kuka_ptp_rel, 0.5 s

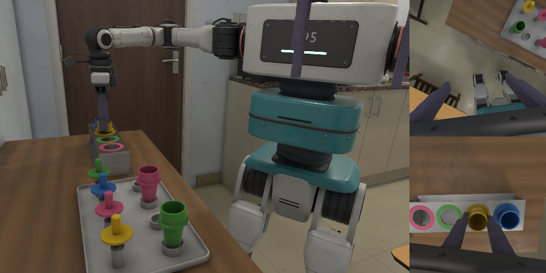R joints 86 113 -90 112 90 -86 42, 246 -560 96, 0 0 -100, -69 -73 0, 43. L joints 128 33 -93 107 126 -98 75, 355 112 327, 0 0 -100, 0 -100 0, 128. Torso joints 343. Base. Camera 848 163 367, -82 -48 -32, -52 85 5

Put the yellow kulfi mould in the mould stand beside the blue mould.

R: PTP_REL {A1 -0.41, A2 -0.05, A3 -0.74, A4 -0.06, A5 -0.25, A6 1.07, A7 -0.02}
R: GRIP(59.6)
